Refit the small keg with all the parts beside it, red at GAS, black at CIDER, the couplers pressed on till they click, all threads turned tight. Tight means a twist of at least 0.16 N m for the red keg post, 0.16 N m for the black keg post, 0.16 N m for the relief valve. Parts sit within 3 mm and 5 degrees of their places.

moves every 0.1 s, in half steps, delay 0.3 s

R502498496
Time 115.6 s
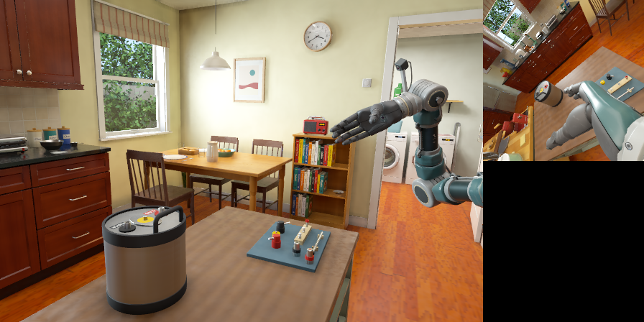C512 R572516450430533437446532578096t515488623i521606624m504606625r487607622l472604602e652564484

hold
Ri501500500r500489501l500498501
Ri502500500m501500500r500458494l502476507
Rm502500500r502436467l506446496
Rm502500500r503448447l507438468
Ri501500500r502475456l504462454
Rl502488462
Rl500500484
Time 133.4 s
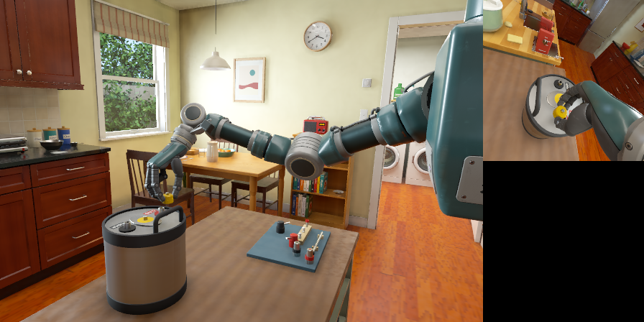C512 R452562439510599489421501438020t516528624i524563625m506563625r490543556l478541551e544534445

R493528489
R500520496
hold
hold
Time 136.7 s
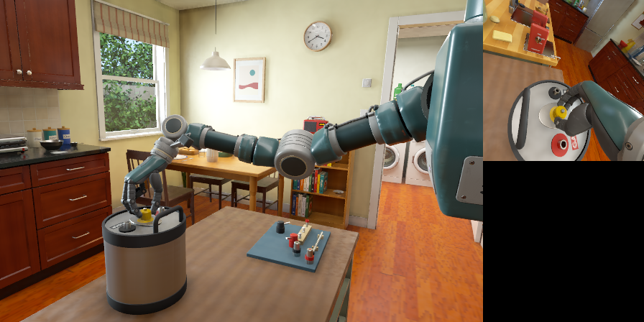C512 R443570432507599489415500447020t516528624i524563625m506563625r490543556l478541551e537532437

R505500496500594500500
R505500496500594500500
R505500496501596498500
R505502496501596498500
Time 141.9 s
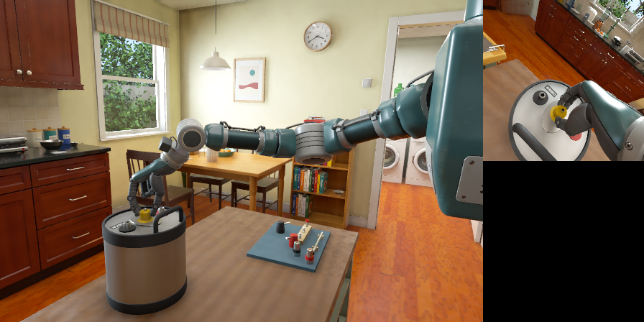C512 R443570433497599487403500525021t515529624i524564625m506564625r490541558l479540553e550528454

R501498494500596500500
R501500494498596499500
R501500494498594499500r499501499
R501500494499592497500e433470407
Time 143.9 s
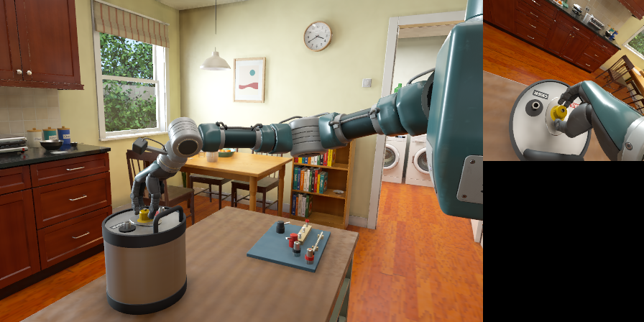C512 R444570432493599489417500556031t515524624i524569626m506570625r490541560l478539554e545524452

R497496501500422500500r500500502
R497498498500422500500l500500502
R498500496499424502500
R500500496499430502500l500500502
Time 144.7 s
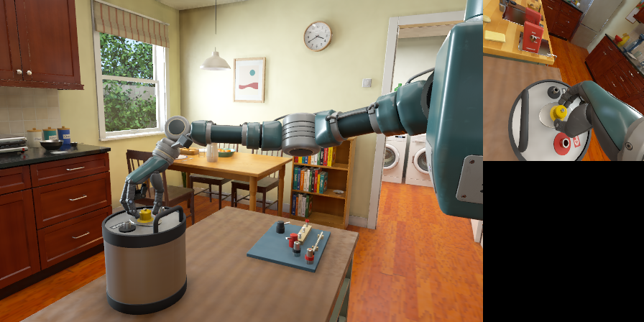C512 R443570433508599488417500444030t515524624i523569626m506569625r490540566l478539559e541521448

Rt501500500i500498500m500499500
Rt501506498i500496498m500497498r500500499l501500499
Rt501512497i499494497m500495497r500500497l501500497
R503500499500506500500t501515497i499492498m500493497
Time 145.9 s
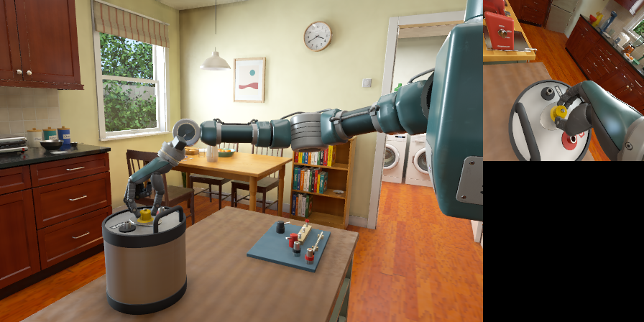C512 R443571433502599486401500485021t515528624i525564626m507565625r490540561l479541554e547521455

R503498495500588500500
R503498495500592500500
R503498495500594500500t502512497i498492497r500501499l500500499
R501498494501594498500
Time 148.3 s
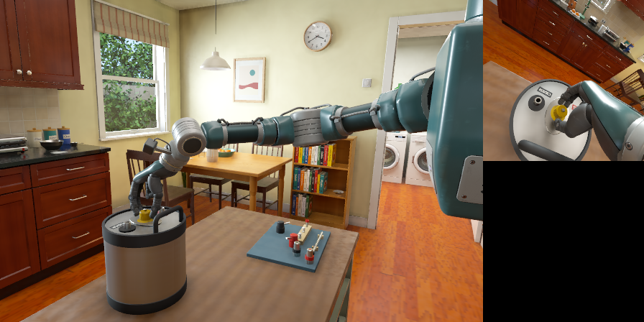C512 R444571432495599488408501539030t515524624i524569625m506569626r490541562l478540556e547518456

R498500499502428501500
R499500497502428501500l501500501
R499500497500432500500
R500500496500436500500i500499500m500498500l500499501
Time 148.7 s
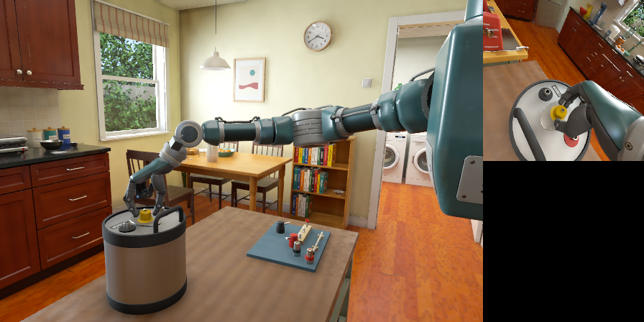C512 R443570433503599487401501484030t515524624i523569625m506569626r490540566l478540558e548518457

R501498494501456503500t500504501i500495500m500494500l500499501
hold
Rt500504500i500495500m500494500
Rt500499500i500494500
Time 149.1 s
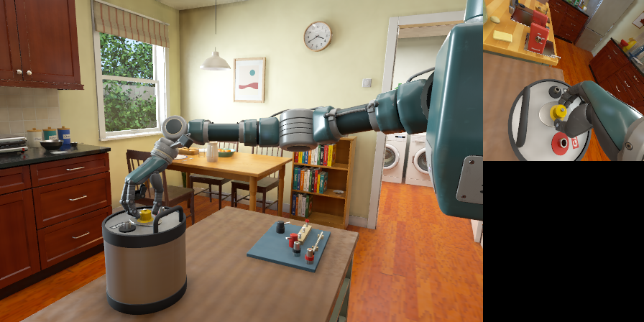C512 R443571433509599489420500439030t515524624i523569625m506568626r490540566l479539559e539519447

R504500498501500498500t501505498i500497499m500496498
Rt501511497i499495498m500494497r500500498l500501498
R503500499t502517495i499494497m499493496r500500497l501500497
R503498499500520500500t502516496i499493498l501500497
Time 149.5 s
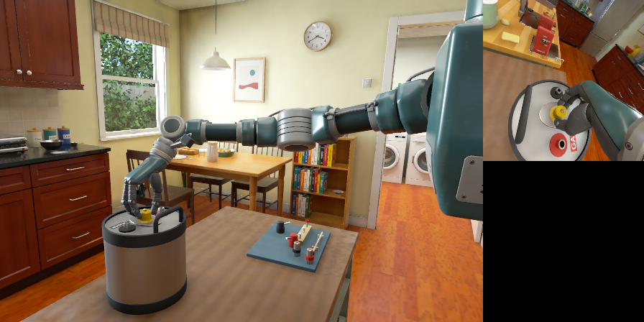C512 R443570433508599489423500437024t514526625i524564626m507564626r490540566l479539560e537518445

R506498499500544500500r500500497l501501497e538504545
R506496499500560500500m500493498r500500497l501500497
R504496498500568500500t501513497i498492498l500500498
R504498498500572500500r500500497l500500498
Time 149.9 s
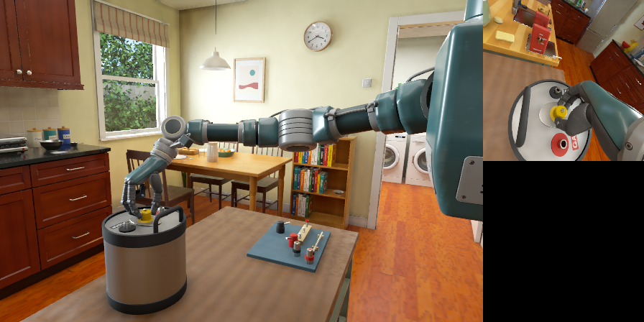C512 R443571433508599489416500445021t515528624i524564625m506564625r490540563l479539557e538519447

R504496498500574500500e521494520
R502496497500574500500m500492497r500501497l500501498
R503498495500576500500
R503498495500582500500
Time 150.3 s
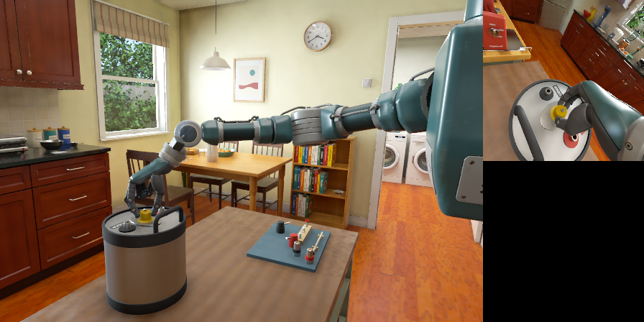C512 R443571433502599486400501493021t515529624i524565626m506564626r491540560l479540554e548517457

R503498495500590500500r499501499l500501499
R503498495500594500500
R501498494500594500500e446504443
R501498494500594500500r500501499l500501499
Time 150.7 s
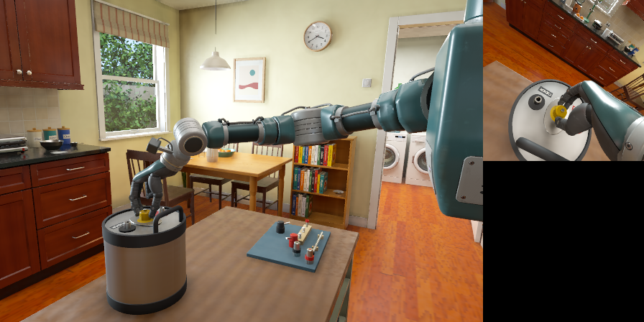C512 R444571433493599488413500550021t514528624i523565626m506564626r491541557l479540552e548517457

R500498496501594498500
R500498496499594497500
R501500494498588499500e441490402
R501500494500576500500
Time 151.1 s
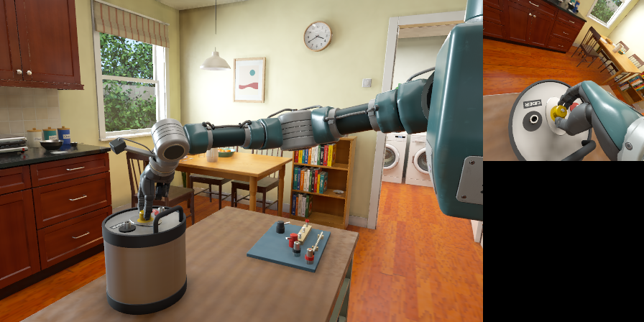C512 R443571433486599495466500594021t514528624i523564626m506564625r490542556l478542551e538519446

R503500495501554498500t502508498i500496499m500496498e460470424
Rt500501500i500499500m500499500
R502498497500492500500t500499500i500501500m500501500
R503498499500464500500t500498500i499502500m500501500
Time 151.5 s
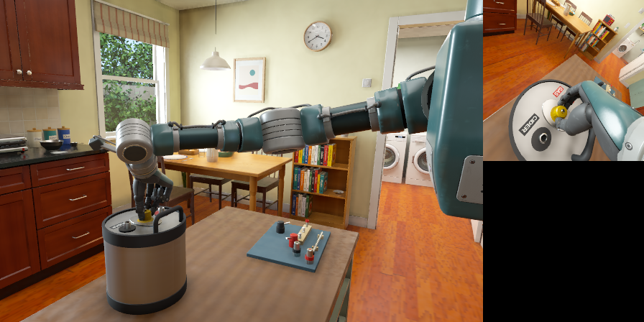C512 R443570432486599504526500596021t513528624i523564626m506564625r490542556l478542551e526518427

R503500499500440500500t500498500i499502500m500502500e535500573
R502498501499420502500t500497500i500502500m500502500
R502498501499408502500t500497500i500503500m500503500
R503498499500406500500m500503500r500500501e557494583
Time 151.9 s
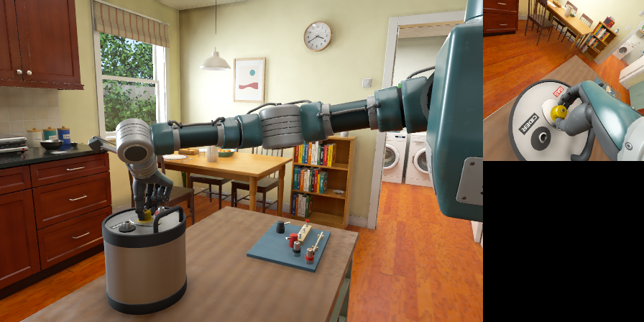C512 R443570432487599503514499599025t513526625i523566626m506566626r490542556l478542551e525515428

R501498498500406500500t501499500r500498503l500500503
R498498499500406500500t501501500r500498506l501498505
R498498499500408500500t501501500l501498506e547496546
R500498500499412502500t501501500l500499503
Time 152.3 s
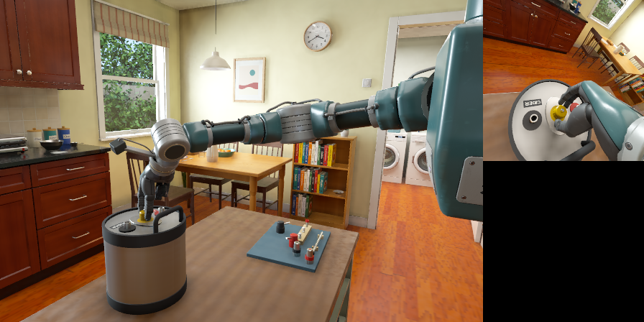C512 R444571432488599493449500586031t513523625i523569626m506569626r490542556l478542551e537514447

R497496501499416502500i501500500r500500502l500500502
R497498501499422502500r500500502l500500502
R497498501499428502500r500500502
R500500500501432503500r500500502
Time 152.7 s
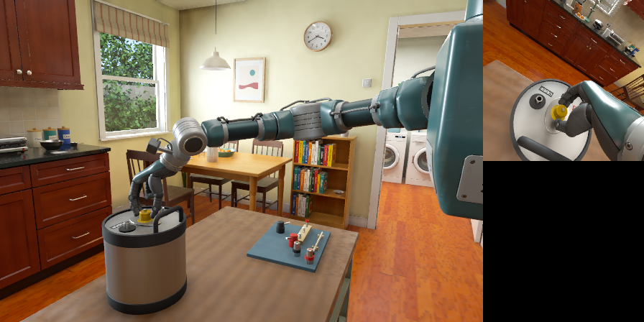C512 R444571432496599487406501535031t514524625i523569626m506570626r490540562l478540557e547513457

R499498497501432503500r500500502l500499501
R499498497500430500500
R499500497500432500500
R500500496502438501500t500502500i500497500m500497500
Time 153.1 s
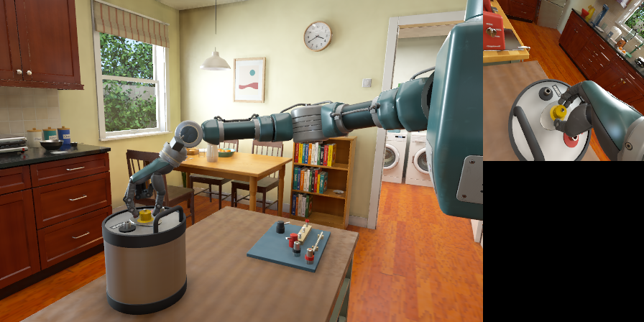C512 R443571433503599487402500482031t515524625i524569626m506570626r490540565l478540559e548515457

R501500494502460501500t500506500i500493500m500494500l501500500
R503498495m500494500
Rt500501500i500493500m500494500
Rt500502499i499497499m500498499
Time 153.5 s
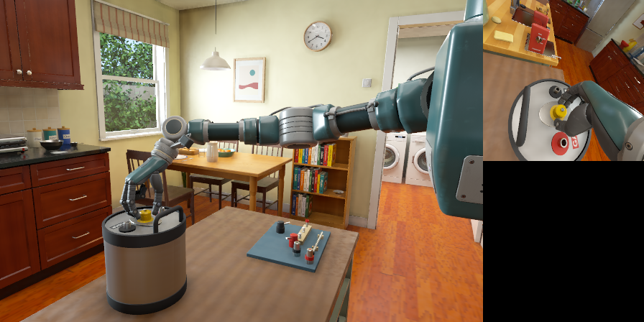C512 R443571433509599489421500439028t515525625i524568626m506569626r490540566l478539559e539517448

Rt501507498i499494498m500495498r500500499
Rt502513496i498492497m499493496r500500497l500500497
Rt502516496i498491497m499492497
R504498498500520500500r500500497
R504496498500546500500r500500497l501501498e538498545
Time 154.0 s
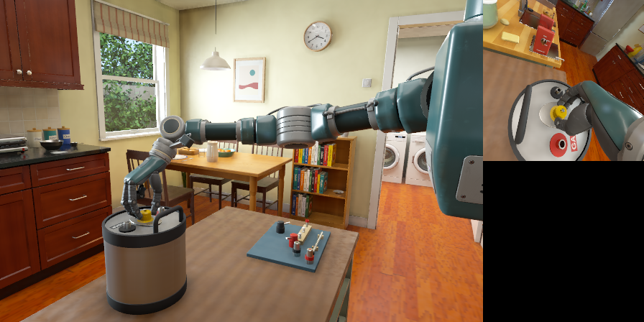C512 R443571433509599489422500437022t515527624i524564626m507565626r490540566l479539559e537517446

R506496499500562500500l501501498
R506496499500568500500r500500497l501501498
R504496498500570500500i499490497r500500497l500500498
R505496496500570500500e518502516
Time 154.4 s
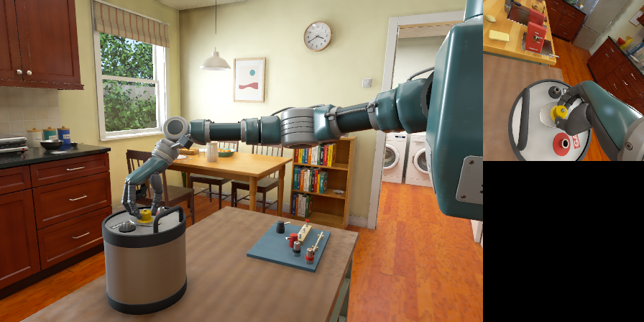C512 R443571433507599488413500450021t515529624i524564626m506564626r490540562l479540556e541517451

R505496496500572500500t502513496r500501498l500500498
R503496495500576500500e494506494
R503496495502582501500
R503496495500586500500r499501499l500501499
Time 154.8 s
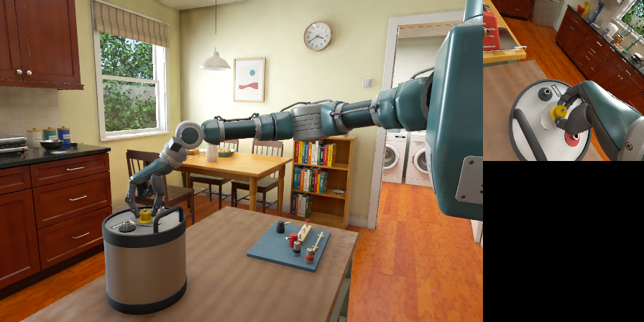C512 R444571433501599486400501499020t514529624i524564626m506564626r490540559l479540553e548515458

R503496495500590500500
R503496495501594498500
R501496494501596498500r500501499l500501499e438504429
R501498494501594498500
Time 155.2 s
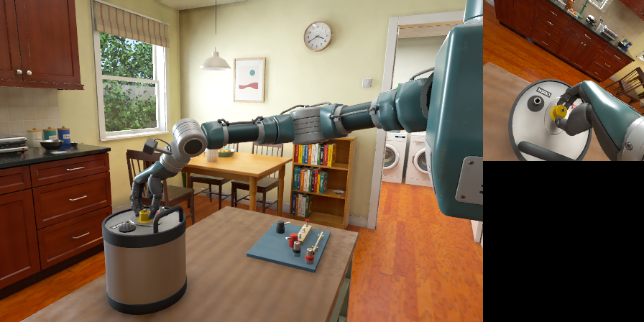C512 R444571433492599488417500556020t514529624i525564626m506564626r490541557l479541552e546516456

R501498494500594500500
R501498494500588500500
R501498494501576498500e447480403
R501498494501556498500t502509498i499495499m500496498r500501500
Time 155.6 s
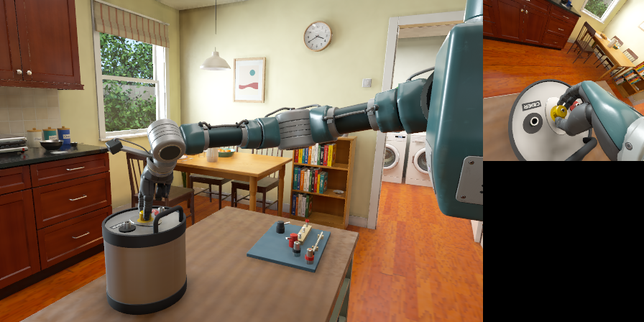C512 R444571433487599496473500596020t514528624i524563626m506564626r490542556l478542551e534518442

Rt500501500i500499500m500499500r500501500e478482456
R502498497500496500500t500499500i500501500m500501500r500499500
R503498499500466500500t500498500i500501500m500501500r500499500
R503498499500442500500t500498500i500502500m500502500
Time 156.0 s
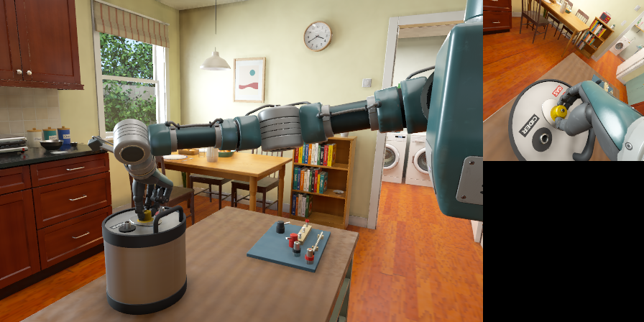C512 R443571432487599504529500596020t514528624i524564626m506564626r490542556l478542551e524516424

R502498501500422500500t500497500i500502500m500502500e547502588
R502498501500410500500t500497500i500503500m500503500
R502498501500406500500t500499500e558490585
R501498498499406502500t501500500i499502499m500502499r500500503l500498504
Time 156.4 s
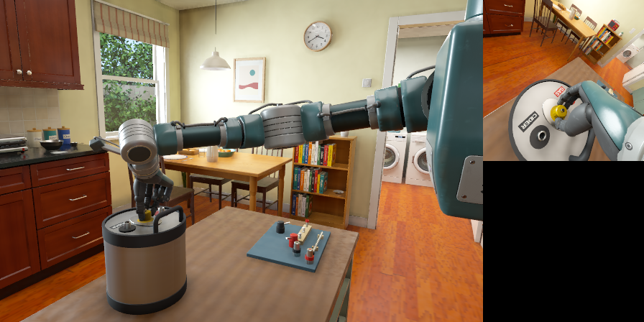C512 R443571432486599502508499600025t514526624i525566626m506566626r490542556l478542551e528516432

R501498498499406502500r500499503l500499503
R500498500500408500500r500499507l501498506
R498498499500410500500m501500500l500500503e537494535
R498498499499412502500l500500503e525484525
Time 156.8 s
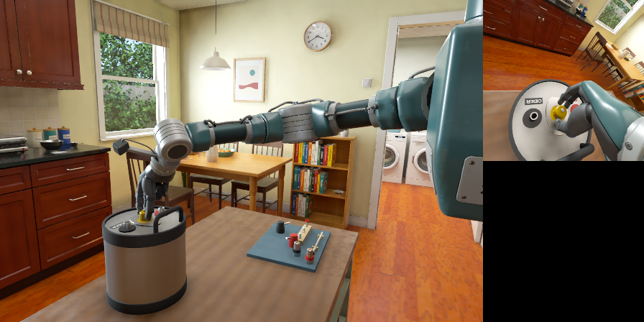C512 R444571432489599493443500582030t514524624i525569626m506569626r490542557l478542551e540514450

R497498501499420502500r500500502l500500502
R497496501499428502500r500500502
R498498499499432502500r500500502
R498498499499430502500l500500501
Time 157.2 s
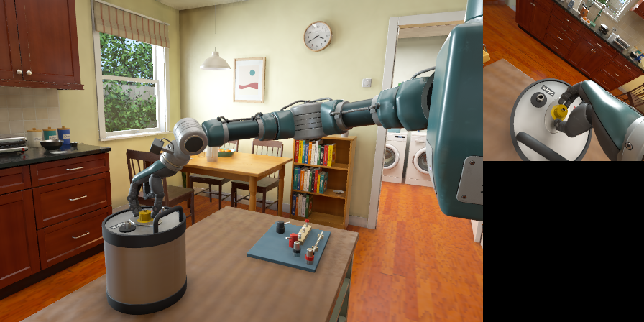C512 R444571432497599487404501527030t514524624i524569625m506569625r490541563l478540557e548512458

R499502497500430500500
R499500497502432501500l501499501
R500500496502438501500t501501500i500499500m500499500
R503500495502460501500t501505500i500496500m500495500
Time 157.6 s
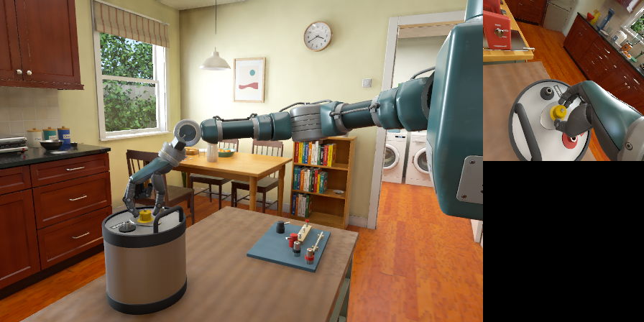C512 R443571433504599487403501475030t514524624i524569625m507569625r490540565l478540558e546515456

hold
Rt500504500i500496500m500495500
R504498498500500500500t500498500i500496500m499500500
Rt500503499i499499500m500497499
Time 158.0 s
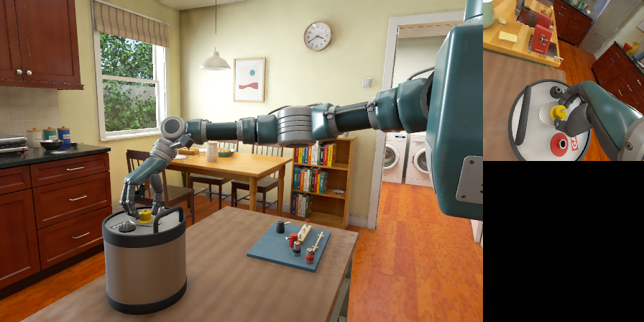C512 R443571433509599489422500437027t515526624i524568625m507568625r490540566l479539559e537516446

Rt501509498i499496499m500494498r500500498l500500498
R504498498500502500500t501511498r500500497
R503498499500522500500t501509498l501500497
R504496498500546500500t500509498i499495499m499494498r500500497e538498545
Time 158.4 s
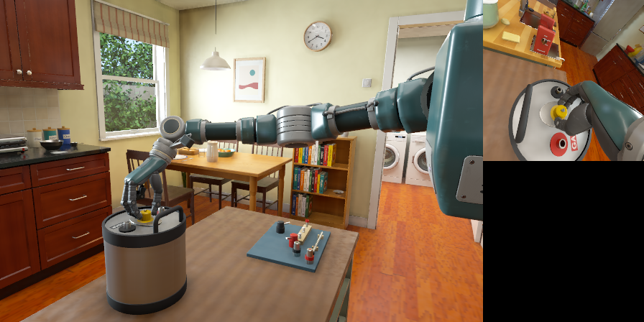C512 R443571433509599489423500437024t515527624i524566626m506566626r490540566l479539559e537516446

R504496498502560501500r500500497l501501498
R502496497500566500500l500500498
R502496497500570500500t501511497i499494498m500493497r500500497l500500498
R502496497500570500500t502512497i499493498m500492497l500500498e517488518
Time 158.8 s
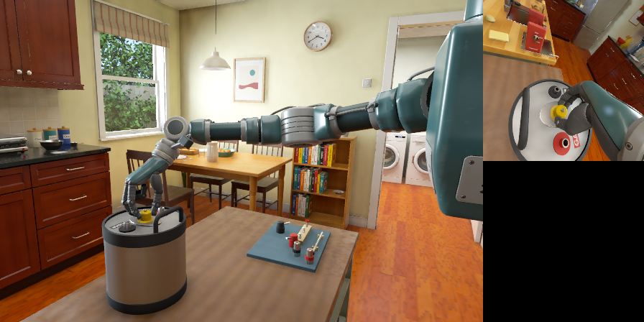C512 R443571433507599488413501450022t515529624i524566625m506565626r490540563l479539556e541516451

R502496497499570502500t502513496r500501497l500501498e510510506
R502496497500574500500l500501498
R503496495500580500500l500501498
R503496495500586500500r499501498
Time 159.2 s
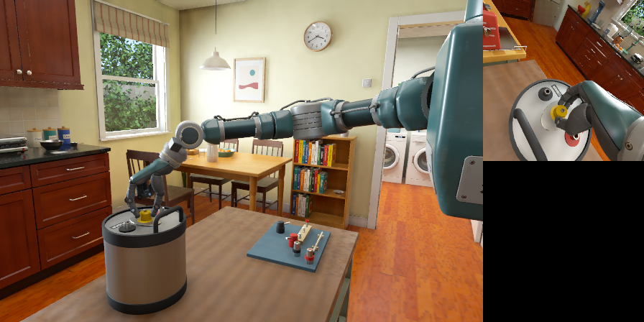C512 R443571433501599487400501499021t515529624i523565625m506565625r491540559l479539554e548513458

R503496495500590500500
R503496495500594500500
R500498496500594500500e442502434
R500498496500594500500r500502499l500501499
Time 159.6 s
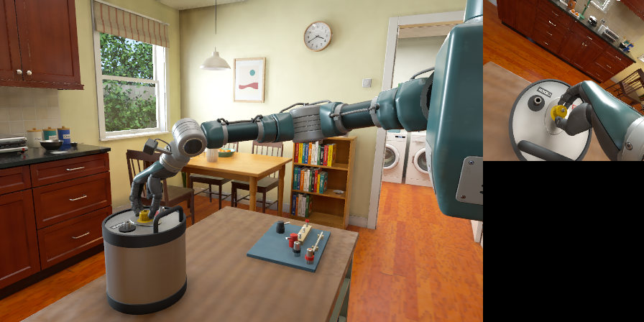C512 R444571433493599489416500555021t515529624i523565625m506565625r490541557l479541552e546515456

R501498494500594500500
R501498494501590498500
R501500494499578497500e446486401
R503500495498560499500t501509498i500497499m500495498
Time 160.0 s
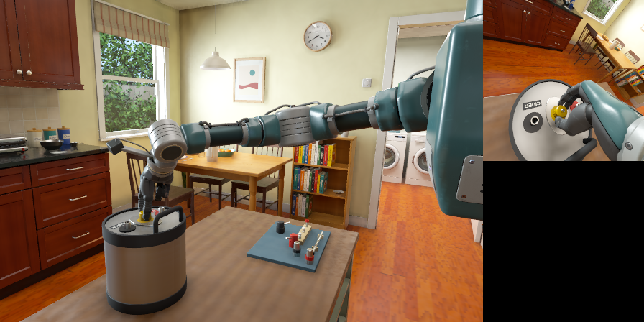C512 R443571432486599496471500596021t514529624i523565625m506564625r490542556l478541551e535516443

R502498497500530500500t500502500i500499500m500499500e477486450
R502498497500500500500t500499500i500501500m500501500
R503498499500468500500t500498500i500501500m500501500
R503498499500444500500t500498500i500502500m500501500e531498571
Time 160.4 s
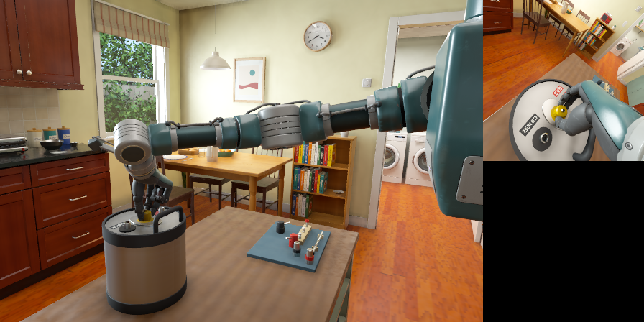C512 R443571432487599504528500596021t514529624i523565625m506565625r490543555l478542550e524515424

R502498501500424500500t500497500i500502500m500502500
R502498501500410500500
R503498499500406500500m500502500r500500501l500500501
R503498499500406500500r500498503l500499503e558492574
